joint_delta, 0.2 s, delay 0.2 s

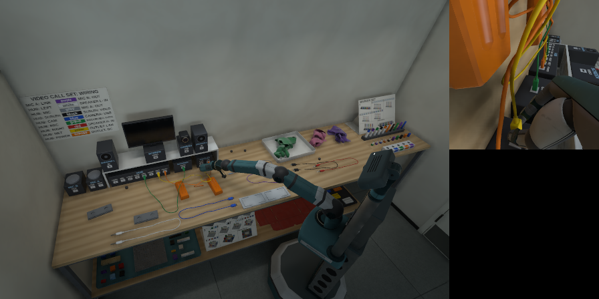R joints -13 65 45 6 -64, 907 178 45, 71 -39 -59, 51 86 4, 4, tips 16 32 125, 16 57 126, 7 45 62. Torso joints 475. Base. Camera 18 1036 1282, 48 -59 -66, -76 -65 3

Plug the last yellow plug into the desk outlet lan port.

R503513475512499496t501510497i501488496m500500501 B500500500
